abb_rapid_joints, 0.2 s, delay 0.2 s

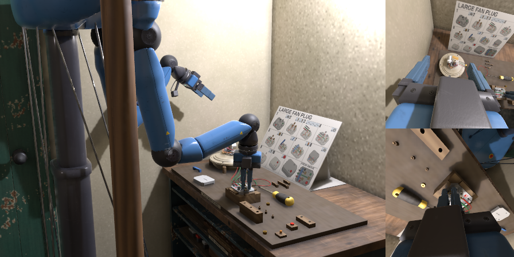R joints -4 5 101 1 -107 130, 456 -184 84, -3 2 -100, -81 58 3, 11. L joints 7 2 142 6 -95 -5, 513 250 348, 77 0 -64, 0 -100 0, 94. Torso joints 832. Base. Camera -318 -1448 638, 40 89 -23, 91 -41 -2
T_ROB_R: MoveAbsJ [-4.3,4.8,100.7,1.1,-107.1,130.0], vmax, fine, tool0;
T_ROB_R: g_MoveTo 10.6;
T_ROB_L: MoveAbsJ [7.4,2.0,142.4,5.7,-94.7,-4.6], vmax, fine, tool0;
T_ROB_L: g_MoveTo 94.0;
Set_torso [832.3];
Set_base [0.0,0.0,0.0];

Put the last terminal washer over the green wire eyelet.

T_ROB_R: MoveAbsJ [-4.3,4.8,100.5,1.1,-106.9,130.0], vmax, fine, tool0;
T_ROB_R: g_MoveTo 13.6;
Set_base [-0.1,0.1,0.0];
